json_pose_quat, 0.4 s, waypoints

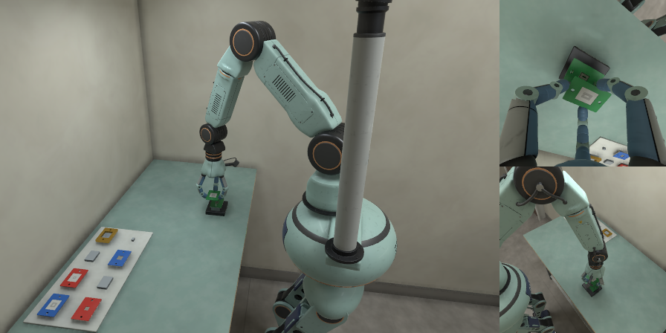R 400 -120 78, -1 0 -100, -21 98 0, 50, tips 0 -32 146, 28 16 146, -29 17 146. Base. Camera -17 833 739, 25 -85 -46, -95 -31 5
{"arm": {"position": [0.400, -0.120, 0.078], "rotation": [0.003, 0.103, -0.995, -0.002], "gripper": 0.050, "thumb": [0.000, -0.032, 0.146], "index": [0.028, 0.016, 0.146], "middle": [-0.029, 0.017, 0.146]}, "base": [0.000, 0.000, 0.000]}

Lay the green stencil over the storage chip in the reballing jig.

{"arm": {"position": [0.390, -0.134, 0.059], "rotation": [0.003, 0.099, -0.995, -0.002], "gripper": 0.035, "thumb": [0.000, -0.030, 0.146], "index": [0.020, 0.015, 0.144], "middle": [-0.022, 0.015, 0.144]}}
